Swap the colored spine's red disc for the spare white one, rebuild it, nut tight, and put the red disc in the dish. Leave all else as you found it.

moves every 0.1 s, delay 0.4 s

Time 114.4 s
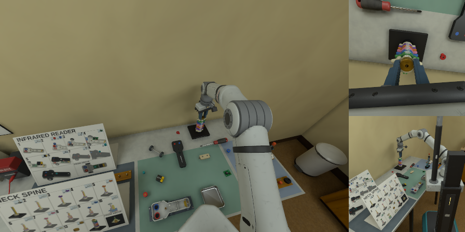C547 R543661394500600500403500477025e547568307 E550546

R500500499500559501500
R500500499501559501500
R500500499501559500500
R499500499501559500500
R499500499501555500500
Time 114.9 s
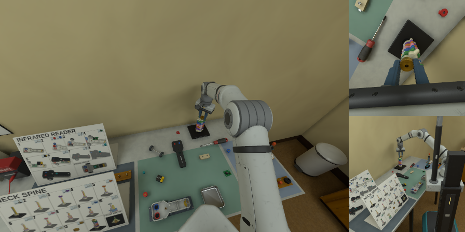C547 R543661394501600500433500574025e547568308 E550546

R499500499501535500500
hold
R499500500500502500500
hold
hold
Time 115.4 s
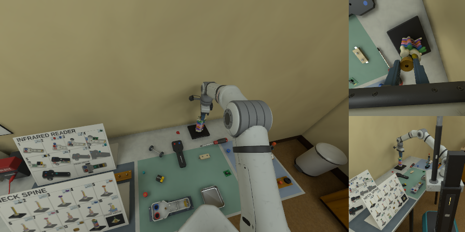C547 R543661394501600500528500596025e547568307 E550546

R500500500500476500510
R500499499500452500508
R500499500499442500500
R500499500499441500500
R500500500499441500500
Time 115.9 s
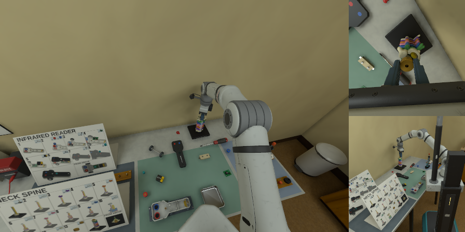C547 R543661394501600500530500595025e547568308 E550546

R500500500500441500500
R500500500500441500500
R500500500499441500500
R500500500499441499500
R500500500500442499500
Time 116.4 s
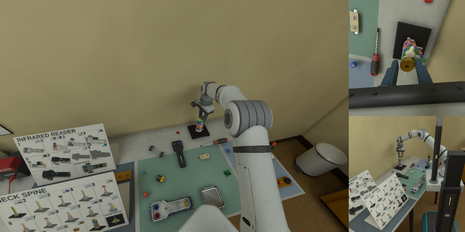C547 R543661394500600500432500573033e547568307 E550546

R500499499500442500500
R500499500499441500500
R500500500499441500500
R500500500500441499500
R500500499500441499500
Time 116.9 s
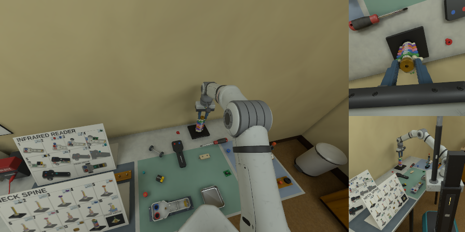C547 R543661394500600500403500476033e547568307 E550546

R500499500500441500500
R500500500499441500500
R500500500499442500500
R500500500500442499500
R500500500500441500500
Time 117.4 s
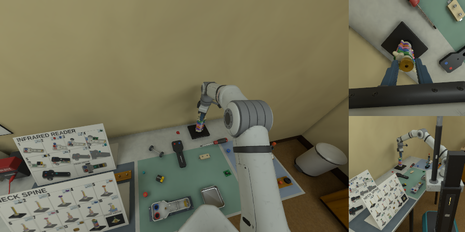C547 R543661394500600500475500403033e547568308 E550546

R500499500499441500500
R500499500500449500489
R500500500500489500500
R500500499500532500500
R500500500500554500500
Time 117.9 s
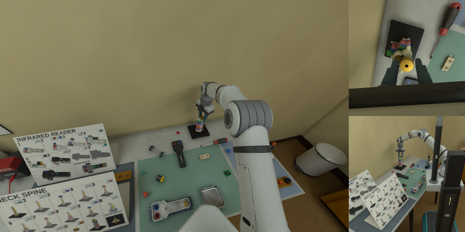C547 R543661394500600500573500432033e547568308 E550546

R500500500501559500500
R500500500501559500495
R500500499501559500500
R500500499500559500500
R500500499500559501500
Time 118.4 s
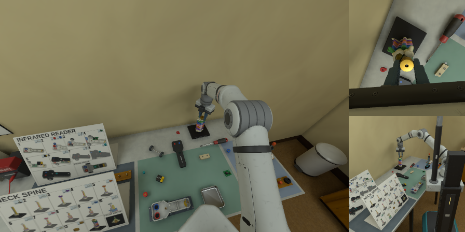C547 R543661394500600500556500417026e547568308 E550546

R500500499501559501500
R500500499501559500500
R500500499500559500500
R500500499500559500500
R500500500500559501500
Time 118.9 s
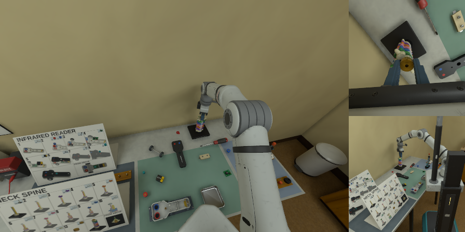C547 R543661394500600500454500411026e547568307 E550546

R500500500501558500500
R500500500501558500500
R500500500501559500500
R500500500501559500500
R500500500501559500500
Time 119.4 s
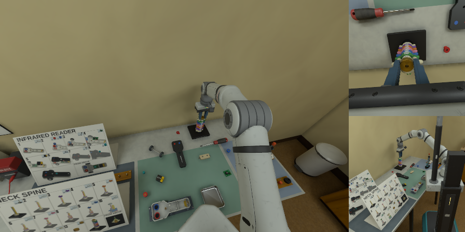C547 R543661394500600500400500509025e547568308 E550546

R500500500501559501500
R500500500501559501500
R500500500501559500500
R500500500501551500510
R500500499501511500508
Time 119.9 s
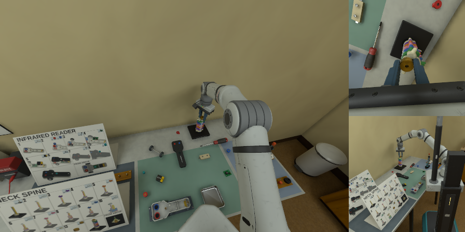C547 R543661394501600500451501587025e547568308 E550546

R500500499500468500500
R500500500500446500500
R500500501500441500500
R500499500500441500500
R500499500499441500500
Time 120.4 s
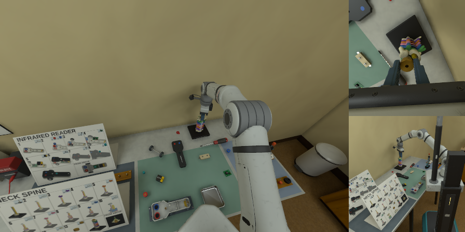C547 R543661393500600500510500600035e547568308 E550546

R500500500499441500500
R500500500500441499500
R500500500500442499500
R500499500499442500500
R500500500499441500500
